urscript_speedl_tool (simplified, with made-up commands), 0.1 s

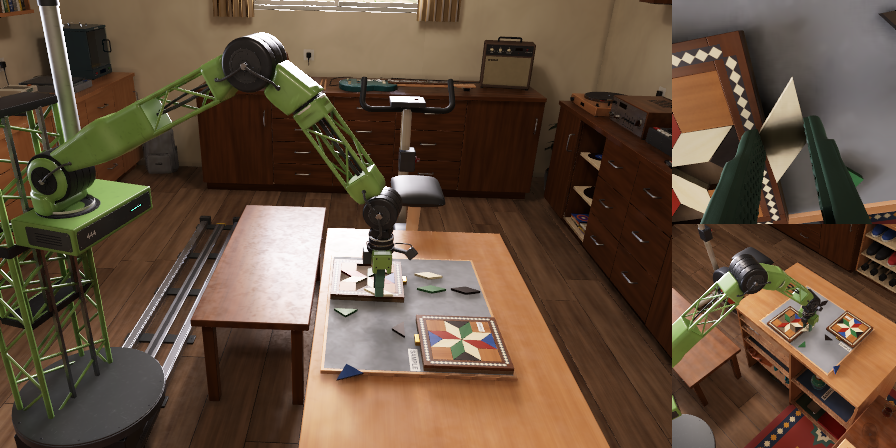R 126 780 1264, 0 100 0, 2 0 -100, 30. Base. Camera 831, 1 42 91, 100 -2 0

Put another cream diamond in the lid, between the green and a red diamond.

speedl(in_tool([-0.067, -0.212, -0.009, -0.02, 0.05, 1.01]), a=5)
rq_move(193)
set_base([0.000, 0.000, 0.00])
